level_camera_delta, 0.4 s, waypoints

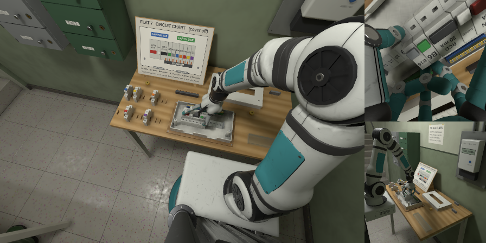R 123 685 385, -11 99 6, 22 -3 97, 46, tips 0 -59 146, 111 -36 130, 10 14 147, -10 14 147, 20 7 93. Base. Camera 760, 0 90 44, 100 0 0

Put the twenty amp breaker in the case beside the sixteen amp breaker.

R491474504500500500499t500500500i500500500m500500500r500499499l500500500 B500500500
